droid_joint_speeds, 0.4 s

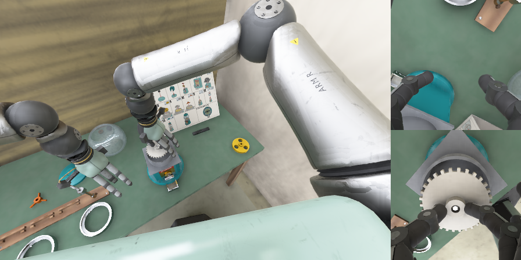R joints 108 -3 -109 94 -68 17 -58, 450 88 224, -1 2 -100, -42 -91 -2, 20, tips 0 -20 144, 23 78 145, 0 18 146, -23 78 145. L joints 109 61 -118 134 -75 -1 26, 377 280 189, 0 0 -100, 69 72 0, 55, tips 0 38 145, 23 -103 129, 0 -35 146, -23 -102 129. Torso joints 727. Base. Camera 126 -11 727, 59 -10 -80, -17 -99 0

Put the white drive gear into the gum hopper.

[-0.06, -0.01, -0.04, -0.02, 0.03, -0.05, -0.01, 0.96, 0.000, 0.000, 0.000, 0.000, 0.000, 0.000, 0.000, 0.000, 0.000, 0.000, 0.000, 0.000, 0.00, 0.00, 0.00, 0.00, 0.00, 0.00, 0.00, 0.56, 0.000, 0.000, 0.000, 0.000, 0.000, 0.000, 0.000, 0.000, 0.000, 0.000, 0.000, 0.000, 0.000, 0.000, 0.000, 0.000]
